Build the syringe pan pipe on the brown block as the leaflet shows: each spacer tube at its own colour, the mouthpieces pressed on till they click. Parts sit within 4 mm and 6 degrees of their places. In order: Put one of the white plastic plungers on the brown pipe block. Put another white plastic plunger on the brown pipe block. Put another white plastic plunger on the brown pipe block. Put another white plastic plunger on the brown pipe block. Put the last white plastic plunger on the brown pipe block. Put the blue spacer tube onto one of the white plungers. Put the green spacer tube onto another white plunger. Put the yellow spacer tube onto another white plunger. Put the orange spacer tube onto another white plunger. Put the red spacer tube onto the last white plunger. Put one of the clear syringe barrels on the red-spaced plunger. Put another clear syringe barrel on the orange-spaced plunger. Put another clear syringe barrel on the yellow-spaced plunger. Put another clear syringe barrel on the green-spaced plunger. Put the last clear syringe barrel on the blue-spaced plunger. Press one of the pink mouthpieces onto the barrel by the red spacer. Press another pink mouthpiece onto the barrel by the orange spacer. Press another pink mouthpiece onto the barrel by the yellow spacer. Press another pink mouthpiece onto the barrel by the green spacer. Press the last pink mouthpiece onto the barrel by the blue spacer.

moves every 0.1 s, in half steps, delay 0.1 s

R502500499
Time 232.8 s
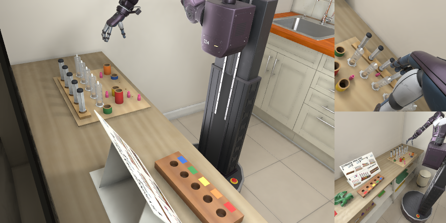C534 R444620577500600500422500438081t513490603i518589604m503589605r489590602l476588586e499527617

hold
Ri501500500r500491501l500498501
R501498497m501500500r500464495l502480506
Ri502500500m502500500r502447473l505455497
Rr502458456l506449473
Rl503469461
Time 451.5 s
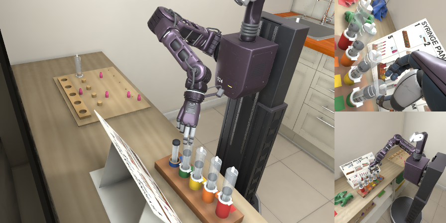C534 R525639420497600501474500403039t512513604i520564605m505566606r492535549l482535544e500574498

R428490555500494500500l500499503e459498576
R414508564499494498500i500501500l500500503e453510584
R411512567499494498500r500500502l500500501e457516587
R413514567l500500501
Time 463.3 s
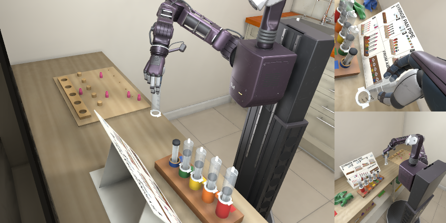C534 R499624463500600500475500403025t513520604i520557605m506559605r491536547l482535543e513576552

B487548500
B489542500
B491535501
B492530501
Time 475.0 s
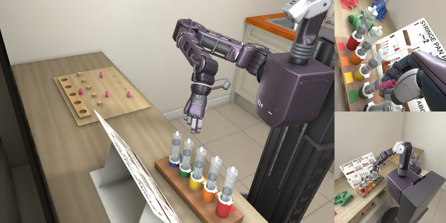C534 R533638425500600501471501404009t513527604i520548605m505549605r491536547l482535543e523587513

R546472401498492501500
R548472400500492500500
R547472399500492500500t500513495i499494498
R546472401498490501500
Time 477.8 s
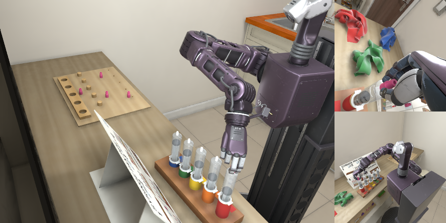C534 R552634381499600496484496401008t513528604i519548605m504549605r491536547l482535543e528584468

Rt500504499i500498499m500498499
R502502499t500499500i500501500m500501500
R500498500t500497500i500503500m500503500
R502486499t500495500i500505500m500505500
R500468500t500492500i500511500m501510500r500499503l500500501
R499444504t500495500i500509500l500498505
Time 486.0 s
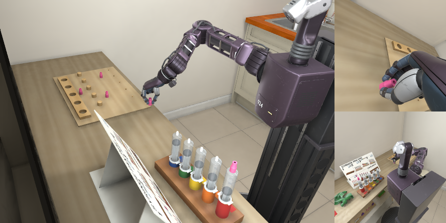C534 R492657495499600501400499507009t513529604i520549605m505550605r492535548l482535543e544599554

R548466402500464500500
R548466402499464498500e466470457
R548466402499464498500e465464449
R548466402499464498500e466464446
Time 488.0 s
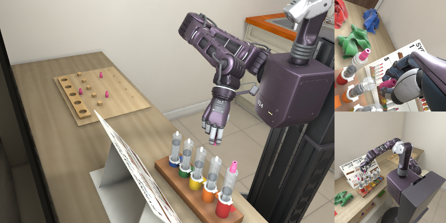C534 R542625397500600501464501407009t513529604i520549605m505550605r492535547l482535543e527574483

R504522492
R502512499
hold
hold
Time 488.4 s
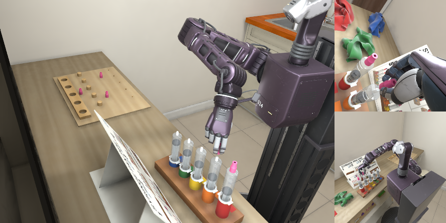C534 R543629394500600500468500405009t513529604i520549605m505550605r492535547l482535543e526577479

hold
R503508501496500501500t501517494i498491497m500492497r499501499l500501500
R503518503493500505500e498502505
R503522503t501518493m500492496
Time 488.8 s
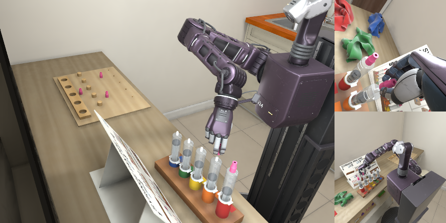C534 R543630394499600499467498405008t513529604i520549605m505550605r491536547l482535543e526577480

R503520501
R502520499m499491496
R501518497
R502516499
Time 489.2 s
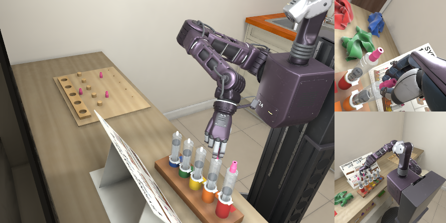C534 R543634394498600497467496406008t513529604i520549605m505551605r491536547l481536543e526579480

R502516499
R502516499
R502516499
R502514499
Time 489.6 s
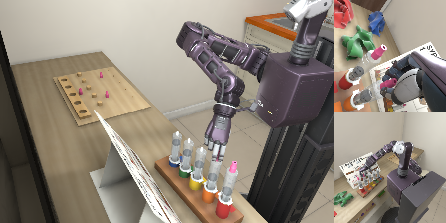C534 R543637394498600497467496406008t512529604i520549605m505551605r491536547l481536543e525581479

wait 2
Rt501513496i498493498m500493497
R502504499t500504499i499497499m500497499
R502502499t500499500i500501500m500501500
R502498499t500497500i501503500m500503500
R502486499t500496500i500505500m500505500
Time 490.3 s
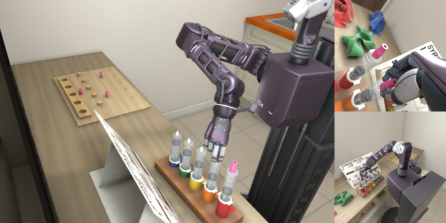C534 R543637394498600497467497406012t512527604i520551605m504552605r491536547l481536543e525581479

R500468500t500492500i500509500m500509500r500499504l501498502
R498442507m500506500r500499503l501497503
R495428517i500504500m501503500r500498505l500499503
R482450546r500500503l500499502e504472558
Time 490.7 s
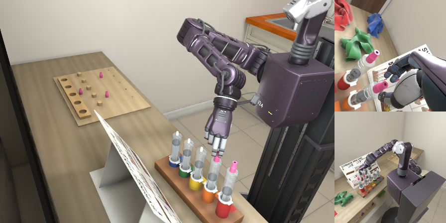C534 R543629395498600497467496406027t512520604i520559605m505560605r491535550l482533545e526578481

R468484577500498500500r500500503
R461512594l500500501
R460530597502498499500r500500502l501500501
R459538595l501500501
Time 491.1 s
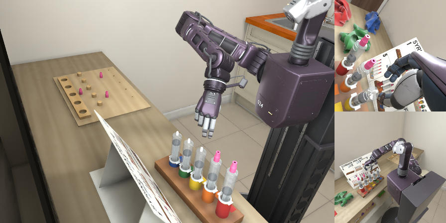C534 R536626411498600496468496405028t512519604i520559605m505560605r491535553l482533547e525576497

R461538594502498499500l500500501e507534604
R462536592502498499500r500500501l500500501
R461538594502498499500l500500501
R459540595504498499500r500499501l501500501
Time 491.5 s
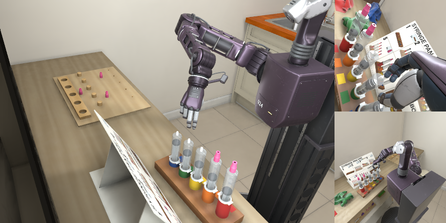C534 R527634431498600497470497405028t512519604i520559605m505560605r491535555l482533548e525584519

R459538595l501500502
R461538594502498499500l500500501
R460536592502496499500e548534581
R460536592e551530571
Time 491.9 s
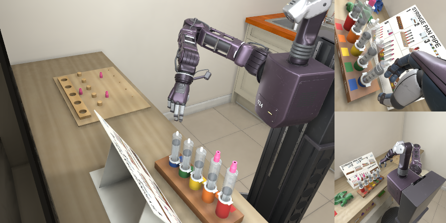C534 R518642452499600498471498404028t512519604i520559605m505560605r491534556l482533550e532594539

R460536592e553528566
R461538594502498499500
R460536592
R459536593503498501500
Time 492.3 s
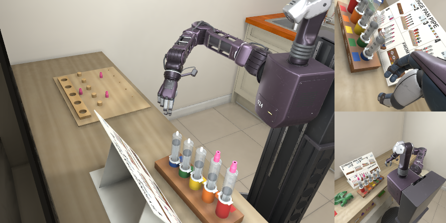C534 R509650472500600498472498404028t512519604i520559605m505560605r491534556l482533550e543600553

R459536595503498501500
R459538595
R460536592502498499500
R459536593502496499500
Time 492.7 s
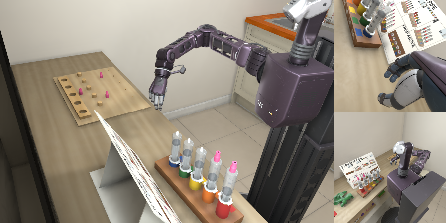C534 R500658492500600499473499404028t512519604i520559605m505560605r491534556l482533550e551605560

R459536593
R459538595503498501500
R460536592503498501500e496504499
R465532582
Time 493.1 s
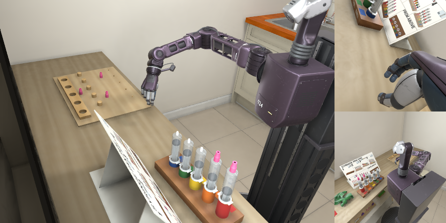C534 R491667514500600499476499403028t512519604i520559605m505560605r491534556l482533550e553608561

R468526571
R477520550
R486514533503498501500
R495506517
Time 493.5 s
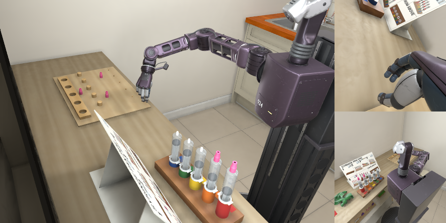C534 R485671525500600500476500403028t512519604i520559605m505560605r491534556l482533550e551609560

hold
hold
hold
B500498501
B501492504
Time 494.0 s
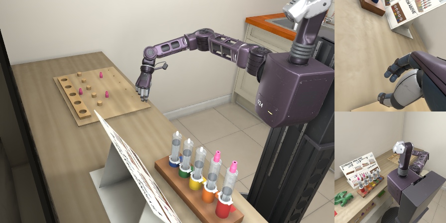C534 R485672527500600500477500403028t512519604i520559605m505560605r491534556l482533550e551610559

B503483508
B504474512
B505465516
B506458520
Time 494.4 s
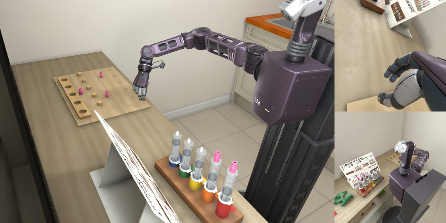C534 R480672530500600500479500402028t512519604i520559605m505560605r491534556l482533550e543610566

B508453522
R499500498 B508450524
B509446526
B509443527
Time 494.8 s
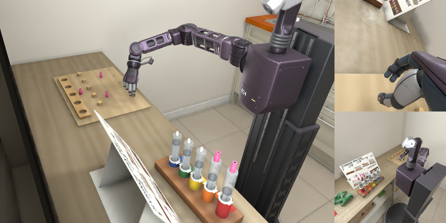C534 R468672539500600500485500401028t512519604i520559605m505560605r491534556l482533550e530610576

B509444526
B509446526
B508449524
B507454522
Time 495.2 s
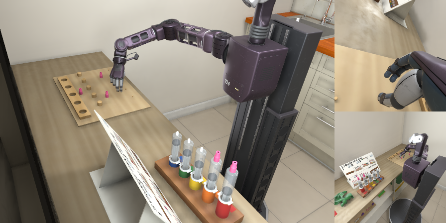C534 R449672549500600500494500400028t512519604i520559605m505560605r491534556l482533550e505610594

B507459520
B506466516
B504474512
B502482508
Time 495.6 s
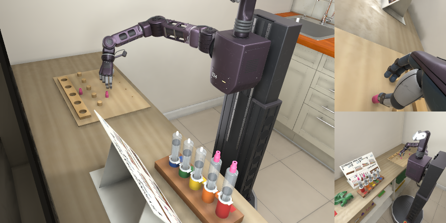C534 R438672554500600500500500400028t512519604i520559605m505560605r491534556l482533550e494610600

B501491504
hold
hold
hold
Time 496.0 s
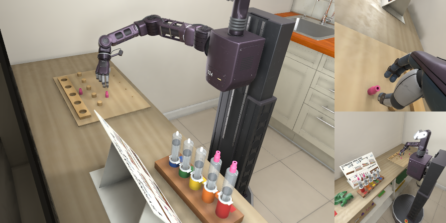C534 R434672555500600500501500400028t512519604i520559605m505560605r491534556l482533550e490610603

hold
R499514498t500501500i500498500m500498500
R500528494t501503500m500499500
R500540494t501508499i499496499m500497499r500500498l501500499
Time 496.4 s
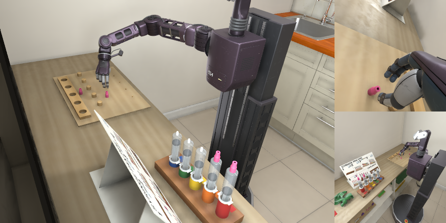C534 R434673555500600500501500400027t512519604i520559605m505559605r491534556l482533550e490610602

R499546496t500502500i500499500m500499500r501500500l501500500
R501546497t500506499i500497500m500497500r500500499l500500499
R501540497t500502501i500497501m500497501r500500501l500500501
R502526499i500496501m500496501
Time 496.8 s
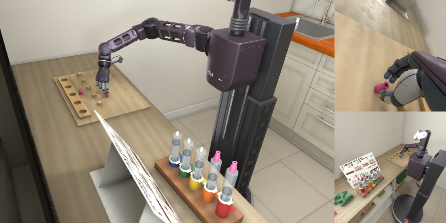C534 R434683554500600500501500400018t513525604i520555605m505556605r492534555l482533549e488614599

R502514499t500502501i500495500m500496500
Rt500504500i500494500m500495500
Rt500505500i500493500m500495500
R502500499t500502499i500498499m500499499
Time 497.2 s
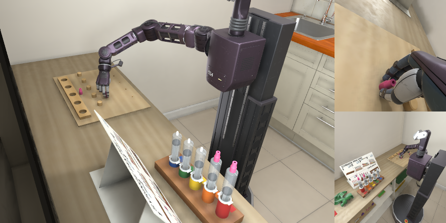C534 R434686554500600500501500400012t513527605i520551606m505552605r492534556l482533550e487615598

Rt501508497i499496498m500498498r500500499l500500499
Rt501514495i499495497m499495497r500500497l501500498
Rt502516494i498493497m499493497
R503496497t501515495l501500498
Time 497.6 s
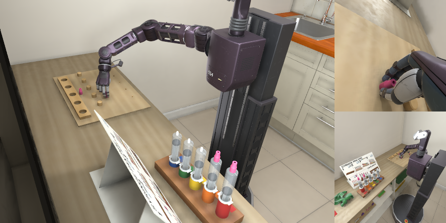C534 R434686554500600500501500400010t513528604i520550605m505551605r492534554l482533549e487615598

R503484497r500500498l501500498
R506468494i499492497r500500498
R517456477t501511497i499493498m500495498r500500498l500500498
R531452455500502500500t501509497i499494498m500496498r500500498l500500498
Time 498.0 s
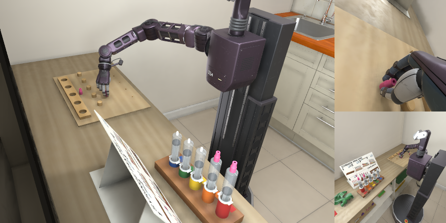C534 R434683554500600500501500400009t513529604i520550605m505551605r492534552l483533547e488614599

R544456433r500500498
R554464419500502500500r500500498l500501498e505480509
R558468412500502500500t501512496i499493497m500495498r500501498e501482502
R558468412500504500500t501513496m500494498e494484496
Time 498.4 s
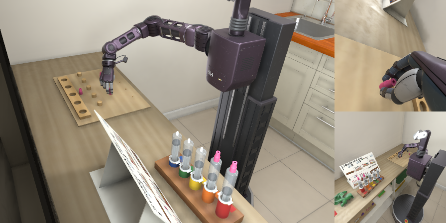C534 R443674541499600501500501400010t513528604i520550605m505551604r492533549l482533545e490610602

R560468411t501514496i499492498l500501499e489488487
R560466411499504498500r500501499e485488482
R558466412e479486471
R558468412t500513495i498492497l500501500e475482466
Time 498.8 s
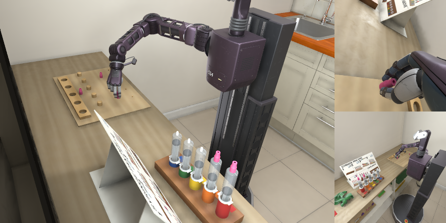C534 R455668523499600501497501400009t513529604i521550606m505551605r492534548l482534543e488607600

R560468411498502501500e473482459
R560468411498504501500t500512496r499501499e471480453
R560468411t501514495e469476443
R560468411499504498500
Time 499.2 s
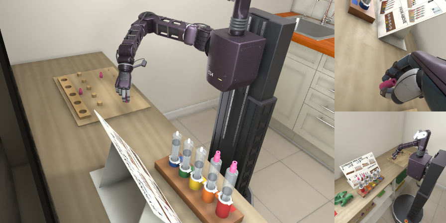C534 R468660503499600500495500400009t512529604i520549605m505551605r492535547l482535543e480601587

R560468413t501511497i499493498m500495498
R560466411500504500500t501513495i498493497m500494497
R560468411t501509497i499494498m501496498
R560468411498504501500e483474409
